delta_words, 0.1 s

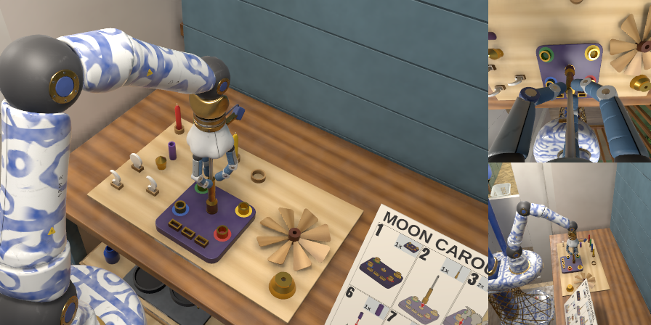R -46 778 707, 0 100 0, 39 0 -92, 15, tips 0 -15 146, 16 2 146, -10 12 146. Camera 921, 2 72 69, 100 -3 0

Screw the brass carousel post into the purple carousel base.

R up 26 tipaway 0 open 10t500493500i505506500m492501500
